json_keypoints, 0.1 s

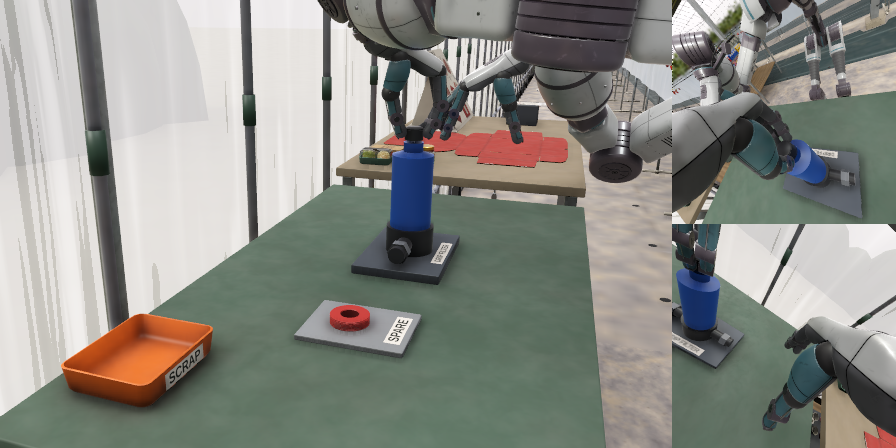R 670 -181 954, 0 0 -100, 100 0 0, 119, tips 21 -14 152, 30 130 154, 6 130 155. L 762 55 998, 0 1 -100, 83 56 0, 23, tips 21 -35 153, 34 -79 155, 9 -78 154. Base. Camera 556 1124 1171, 29 -91 -31, -95 -31 1
{"right": {"points": [669.8, -181.0, 1073.8, 600.3, -181.0, 953.8, 739.3, -181.0, 953.8], "thumb": [21.3, -13.6, 151.9], "index": [30.0, 129.6, 153.6], "middle": [5.7, 130.3, 154.5]}, "left": {"points": [762.4, 54.6, 1117.8, 779.8, 67.1, 997.8, 744.2, 43.3, 997.8], "thumb": [21.1, -35.0, 153.0], "index": [34.2, -78.9, 154.6], "middle": [9.0, -77.7, 154.3]}, "base": [0.0, 0.0, 0.000]}

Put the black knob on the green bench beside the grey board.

{"right": {"points": [669.6, -180.8, 1074.0, 600.1, -180.7, 954.0, 739.1, -180.8, 954.0], "thumb": [21.2, -13.5, 151.9]}, "left": {"points": [761.6, 55.6, 1118.8, 771.3, 65.7, 998.8, 751.0, 46.6, 998.8], "thumb": [23.1, -54.7, 147.4], "index": [32.2, -68.3, 151.9], "middle": [8.9, -68.9, 151.2]}, "base": [0.2, 0.0, 0.000]}
